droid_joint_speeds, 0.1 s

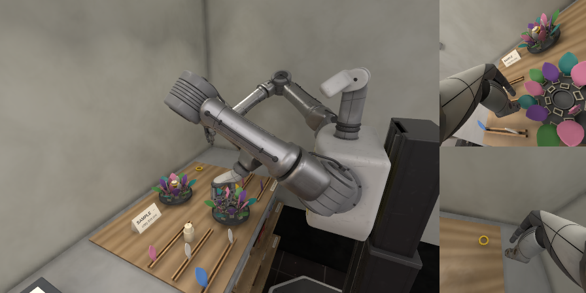R joints 112 64 -113 113 70 -69 106, 696 -260 203, 0 -1 -100, 86 -50 0, 7, tips 16 34 135, 16 67 136, 7 48 80, -11 44 71. L joints 121 39 -109 133 -102 84 -44, 424 125 124, -2 16 -99, -92 -39 -4, 8, tips 16 -34 134, 17 -68 135, 7 -47 80, -11 -43 71. Torso joints 628. Base. Camera 100 726 641, 44 -81 -38, -88 -47 -3

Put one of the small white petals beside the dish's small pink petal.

[0.01, 0.01, 0.00, 0.00, 0.02, 0.00, -0.02, 0.93, 0.000, 0.000, 0.000, 0.000, 0.000, 0.000, 0.000, 0.000, 0.000, 0.000, 0.000, 0.000, -0.02, 1.31, -0.44, 0.27, -0.62, -0.73, -1.21, 0.93, 0.000, 0.000, 0.000, 0.000, 0.000, 0.000, 0.000, 0.000, 0.000, 0.000, 0.000, 0.000, -0.009, 0.000, 0.000, 0.00]
